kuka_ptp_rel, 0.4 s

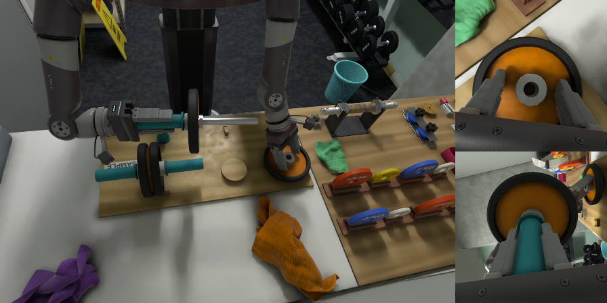R joints 20 82 7 61 -99 -98 -60, 547 -130 250, 14 99 5, -1 5 -100, 31. L joints -6 58 51 46 -86 23 -53, 578 221 54, 42 35 -84, 65 -76 0, 70. Torso joints 885. Base. Camera 948 -121 744, -51 19 -84, 20 98 10

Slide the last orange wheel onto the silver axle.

R: GRIP(0.4)
L: PTP_REL {A1 -0.01, A2 0.15, A3 -0.24, A4 0.08, A5 0.20, A6 0.03, A7 -0.23}
L: GRIP(0.0)
